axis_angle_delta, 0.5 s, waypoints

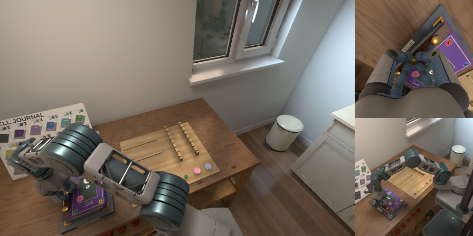R 453 495 81, 0 0 -100, 3 -100 0, 18, tips 0 -18 157, 19 0 158, 0 19 157, -18 0 157. Base. Camera 18 136 794, 69 -24 -69, -33 -94 0

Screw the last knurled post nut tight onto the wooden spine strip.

position: -0.1 -0.1 -0.1; rotation: 0.00 0.00 -1.00 8.0; gripper: 2.7; thumb: 0.0 -0.6 0.0; index: 0.5 0.0 0.0; middle: 0.0 0.3 0.0; ring: -0.4 0.0 0.0
base: 0.0 0.0 0.0
